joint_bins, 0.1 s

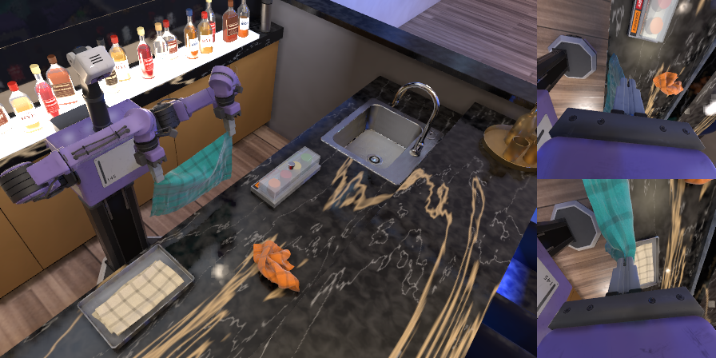R joints 138 23 89 104 87 116 -46, 358 -5 334, 21 -1 -98, 98 0 21, 2. L joints 119 78 108 120 39 163 64, 360 326 334, 21 0 -98, 98 0 21, 2. Torso joints 804. Base. Camera 1121 -455 1261, -40 55 -73, 75 65 8

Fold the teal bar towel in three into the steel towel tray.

126 131 131 137 129 125 136 2 136 136 119 136 136 121 133 0 128 128 128 128
